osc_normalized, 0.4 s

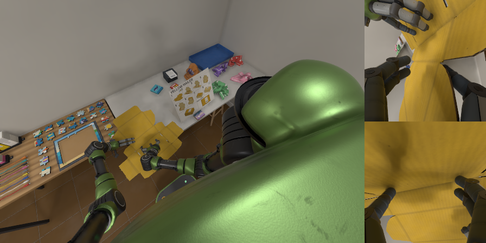R 495 -31 22, 73 5 -69, 0 100 7, 102, tips 0 -61 146, 12 58 147, -12 58 146. L 572 64 77, -8 -88 -47, 49 38 -78, 49, tips 0 34 146, 12 -33 146, -12 -33 146. Base. Camera 86 -39 925, 41 -30 -86, -59 -80 0

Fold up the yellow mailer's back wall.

[0.000, 0.000, 0.000, 0.000, 0.000, 0.000, -0.34, 0.000, 0.023, 0.004, 0.000, 0.007, -0.006, 0.000, -0.029, 0.007, 0.112, 0.379, -0.015, 0.062, 0.077, 0.100, 0.22, 0.000, 0.000, 0.000, 0.000, 0.000, 0.000, 0.000, 0.000, 0.000, 0.000, 0.000, 0.000]
